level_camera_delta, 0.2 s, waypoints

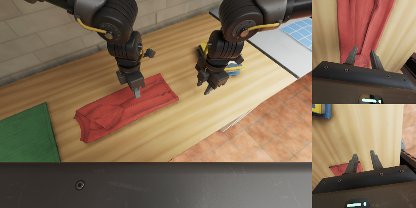R 189 476 347, 1 100 3, 47 2 -88, 37. L -81 466 326, 0 100 -1, 47 -1 -88, 38. Base. Head 0 60. Camera 577, 0 87 50, 100 0 0

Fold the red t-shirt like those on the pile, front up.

R490501502503483499503 L496501526499482501502 B500500500 E499500
